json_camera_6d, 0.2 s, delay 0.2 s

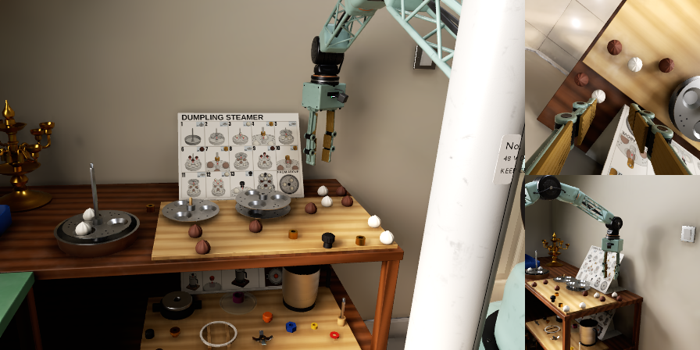R 188 -64 1437, -4 95 31, -78 16 -60, 60. Camera 546, 3 -95 -32
{"arm": {"position": [0.188, -0.064, 1.437], "rotation": [0.619, 0.263, -0.740, -0.784, 0.164, -0.598], "gripper": 0.060}}

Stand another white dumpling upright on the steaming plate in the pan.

{"arm": {"position": [0.212, -0.016, 1.479], "rotation": [0.659, 0.262, -0.705, -0.751, 0.191, -0.632], "gripper": 0.060}}
